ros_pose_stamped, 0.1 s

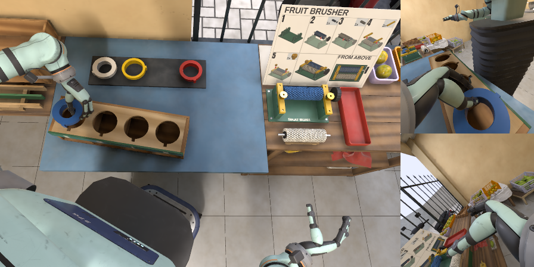R 337 -415 253, 98 19 -6, 19 -98 -5, 81, tips 13 -10 103, 18 89 104, 3 89 105. L 267 340 144, -57 -4 -82, -17 98 8, 15, tips 12 -21 104, 18 -49 105, 4 -49 105. Base. Camera 162 -100 896, 30 10 -95, 48 -88 6
right_pose: {position: {x: 0.3371, y: -0.4151, z: 0.2534}, orientation: {x: -0.725, y: -0.052, z: -0.681, w: 0.081}}
right_gripper: {position: 0.0806}
right_thumb: {thumb_x: 0.0126, thumb_y: -0.0102, thumb_z: 0.1033}
right_index: {index_x: 0.0178, index_y: 0.0890, index_z: 0.1043}
right_middle: {middle_x: 0.0034, middle_y: 0.0895, middle_z: 0.1053}
left_pose: {position: {x: 0.2665, y: 0.3400, z: 0.1440}, orientation: {x: 0.093, y: -0.949, z: -0.011, w: 0.301}}
left_gripper: {position: 0.0154}
left_thumb: {thumb_x: 0.0124, thumb_y: -0.0211, thumb_z: 0.1045}
left_index: {index_x: 0.0176, index_y: -0.0490, index_z: 0.1049}
left_middle: {middle_x: 0.0037, middle_y: -0.0491, middle_z: 0.1054}
base: {forward: 0.0000, left: 0.0000, turn_left: 0.000}

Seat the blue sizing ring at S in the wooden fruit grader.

right_pose: {position: {x: 0.3374, y: -0.4151, z: 0.2533}, orientation: {x: -0.725, y: -0.052, z: -0.682, w: 0.082}}
left_pose: {position: {x: 0.2647, y: 0.3409, z: 0.1363}, orientation: {x: 0.088, y: -0.948, z: -0.014, w: 0.304}}
left_gripper: {position: 0.0009}
left_thumb: {thumb_x: 0.0137, thumb_y: -0.0350, thumb_z: 0.1008}
left_index: {index_x: 0.0172, index_y: -0.0428, index_z: 0.1028}
left_middle: {middle_x: 0.0040, middle_y: -0.0421, middle_z: 0.1024}
